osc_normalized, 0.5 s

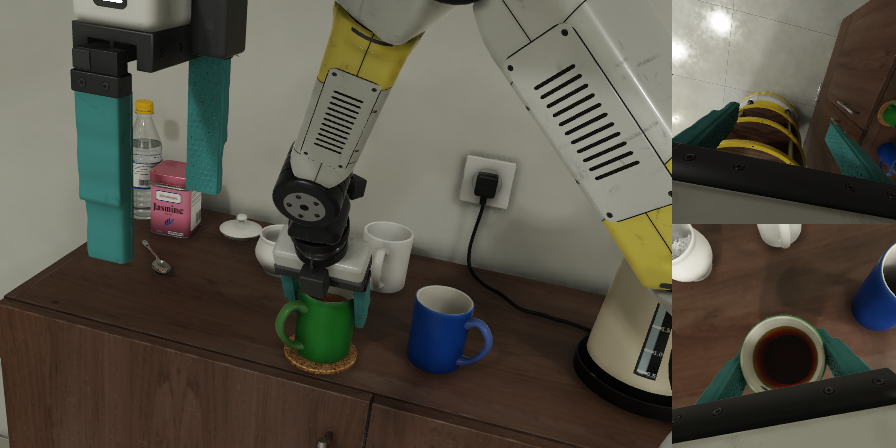R 488 -475 885, -1 -50 -87, -100 1 1, 80. L 510 -57 1185, 0 0 -100, 0 -100 0, 110. Camera 309 318 1363, 21 -89 -40, -96 -27 11

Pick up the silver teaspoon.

[0.000, 0.000, 0.000, 0.000, 0.000, 0.000, -0.92, 0.000, 0.002, 0.000, 0.000, 0.000, 0.000, -1.00]
